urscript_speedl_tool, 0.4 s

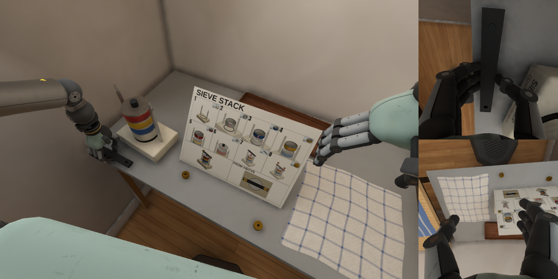R 263 296 172, 0 100 1, -88 0 47, 112, tips 0 -65 145, 23 64 147, 0 64 147, -23 64 147. L -402 671 441, 0 100 0, 48 0 88, 23, tips 0 20 144, 23 -20 146, 0 -20 146, -23 -20 146. Base. Camera 689, 0 80 61, 100 0 0

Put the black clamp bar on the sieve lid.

speedl(in_tool([0.001, 0.001, 0.000, 0.00, 0.00, 0.00]), a=5) # right
rq_move(28) # right
set_thumb([0.000, 0.000, 0.000]) # right
set_index([0.000, 0.000, 0.000]) # right
set_middle([0.000, 0.000, 0.000]) # right
set_ring([0.000, 0.000, 0.000]) # right
speedl(in_tool([-0.002, 0.004, -0.218, -0.01, 0.01, 0.00]), a=5) # left
rq_move(238) # left
set_thumb([0.000, 0.000, 0.000]) # left
set_index([0.000, 0.000, 0.000]) # left
set_middle([0.000, 0.000, 0.000]) # left
set_ring([0.000, 0.000, 0.000]) # left
set_base([0.000, 0.000, 0.000])
